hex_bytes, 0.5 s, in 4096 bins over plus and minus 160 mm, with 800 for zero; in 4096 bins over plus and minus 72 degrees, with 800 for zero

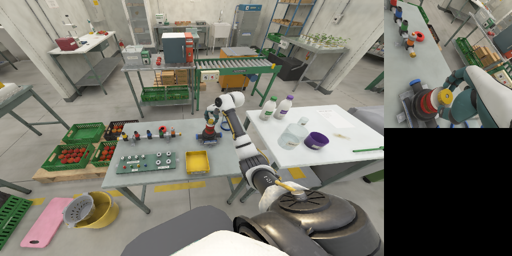R 116 536 577, 0 100 0, -67 0 74, 37, tips 15 21 124, 24 73 125, 6 73 125, -10 41 64, -22 40 58. Base. Head -22 46. Camera 685, 0 72 69, 100 0 0

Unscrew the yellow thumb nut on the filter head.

7FB8047F67FF7FAE839B88008008008008008008008008008007F18038037F2813800800800800800
